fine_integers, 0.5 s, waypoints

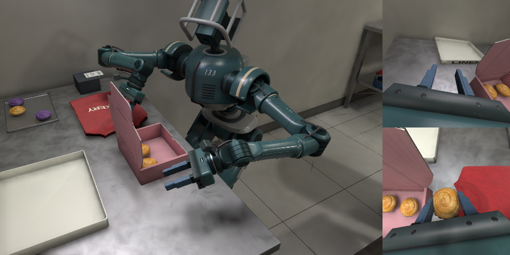R 440 -125 961, 59 -6 -80, -4 -100 5, 55. L 576 324 1003, 77 -55 -33, -58 -81 1, 45. Base. Camera 978 815 1596, -59 -59 -55, -71 70 1
43998,-12541,96135,29300,-277,9606,5548,57598,32387,100345,21936,-7006,15574,4468,0,0,0

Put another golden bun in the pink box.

41806,-533,97135,30121,1875,8904,5525,57530,32366,100400,21942,-7001,15543,4468,-14,12,1
